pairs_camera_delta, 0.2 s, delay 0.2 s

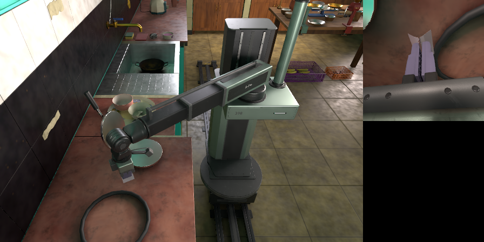R -216 207 942, 1 77 64, 46 57 -69, 2. Base. Camera 840, 0 -76 -65

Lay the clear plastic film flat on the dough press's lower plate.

position x=+24 y=-56 z=+67 rotation rx=+0.2 ry=+6.6 rz=+5.7 grip=+3
